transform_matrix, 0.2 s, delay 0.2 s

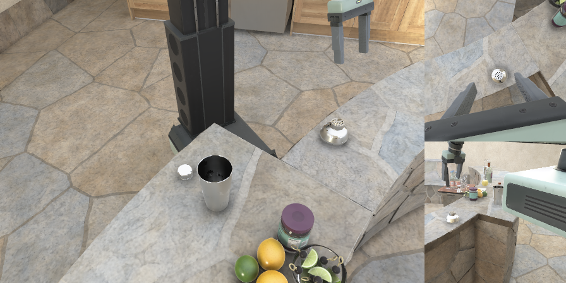R 696 36 293, 34 2 -94, 6 -100 0, 80. Camera 1205 -631 762, -63 30 -72, 47 88 -5
matrix: 0.940 0.055 0.337 0.696 0.052 -0.998 0.019 0.036 0.337 0.000 -0.941 0.293; gripper: 0.080

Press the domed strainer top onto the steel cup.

matrix: 0.940 0.056 0.336 0.696 0.052 -0.998 0.020 0.036 0.337 -0.001 -0.942 0.270
